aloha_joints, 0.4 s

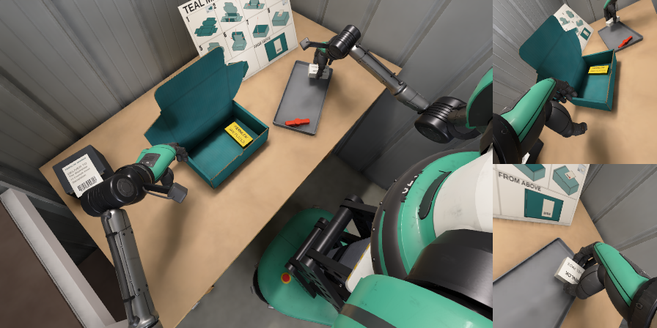R joints 7 29 4 103 0 -85 52, 470 -431 862, 0 1 -100, 61 -79 0, 42, tips 16 17 125, 21 74 126, 4 74 125, -13 72 122, -28 70 109. L joints 36 49 -30 99 83 -68 -28, 496 184 962, -4 -14 -99, -57 82 -10, 60, tips 15 -10 124, 21 -84 125, 4 -84 125, -12 -85 122, -27 -87 109. Torso joints 316. Base. Camera 213 249 1504, 29 -32 -90, -75 -66 -1
[0.630, 0.859, -0.530, 1.733, 1.447, -1.190, -0.488, 0.62, 0.015, -0.010, 0.124, 0.021, -0.084, 0.125, 0.004, -0.084, 0.125, -0.012, -0.085, 0.122, -0.027, -0.087, 0.109, 0.125, 0.499, 0.066, 1.802, 0.002, -1.482, 0.915, 0.44, 0.016, 0.017, 0.125, 0.021, 0.074, 0.126, 0.004, 0.074, 0.125, -0.013, 0.072, 0.122, -0.028, 0.070, 0.109, 0.316, 0.000, 0.000, 0.000]

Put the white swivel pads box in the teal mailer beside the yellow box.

[0.628, 0.859, -0.530, 1.733, 1.448, -1.188, -0.489, 0.62, 0.015, -0.009, 0.124, 0.021, -0.084, 0.125, 0.004, -0.084, 0.125, -0.012, -0.085, 0.122, -0.027, -0.087, 0.109, 0.095, 0.560, 0.031, 1.892, 0.160, -1.414, 0.728, 0.29, 0.016, 0.023, 0.124, 0.021, 0.072, 0.125, 0.004, 0.072, 0.125, -0.012, 0.070, 0.121, -0.028, 0.069, 0.109, 0.316, 0.000, 0.000, 0.000]
